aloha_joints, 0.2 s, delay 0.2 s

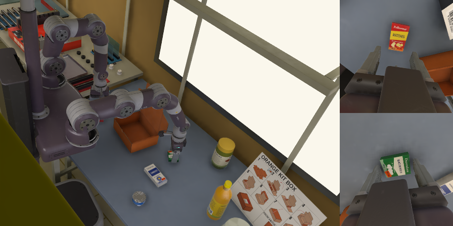R joints 3 82 -5 72 0 31 24, 551 -219 25, 0 0 -100, -46 -89 0, 77. L joints 2 12 68 97 -1 2 63, 308 197 97, 1 0 -100, 89 -45 1, 71. Torso joints 723. Base. Camera -300 -1107 1358, 49 58 -65, 84 -52 17
[0.035, 0.210, 1.184, 1.697, -0.023, 0.040, 1.092, 0.76, 0.059, 1.430, -0.083, 1.251, -0.007, 0.538, 0.427, 0.82, 0.723, 0.000, 0.000, 0.000]

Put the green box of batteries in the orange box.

[0.034, 0.210, 1.184, 1.697, -0.024, 0.041, 1.094, 0.76, 0.058, 1.449, -0.080, 1.236, -0.011, 0.527, 0.430, 0.77, 0.723, 0.000, 0.000, 0.000]
